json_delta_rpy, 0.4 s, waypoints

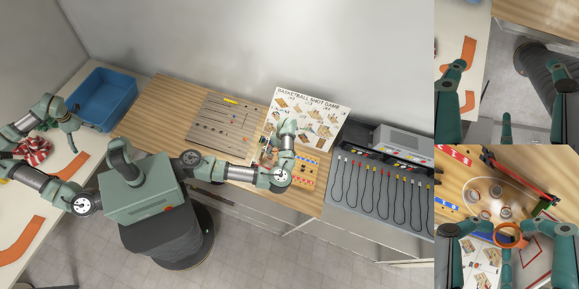R 59 -685 142, 3 3 -100, 70 71 4, 51, tips 0 -32 133, 30 16 135, -30 17 136. L 399 212 329, 0 0 -100, 0 -100 0, 142, tips 0 82 147, 71 -41 147, -71 -41 147. Base. Camera -377 -165 1277, 45 -18 -87, -38 -92 0

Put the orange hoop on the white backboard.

{"right": {"position": {"x": -0.4, "y": -0.9, "z": 10.2}, "rotation": {"roll": -0.2, "pitch": 0.1, "yaw": -0.1}, "grip": 0.37, "thumb": {"thumb_x": 0.0, "thumb_y": -0.7, "thumb_z": 0.9}, "index": {"index_x": 1.3, "index_y": 1.2, "index_z": 1.3}, "middle": {"middle_x": -0.6, "middle_y": 0.3, "middle_z": 1.8}}, "left": {"position": {"x": 0.2, "y": 0.5, "z": -0.1}}}
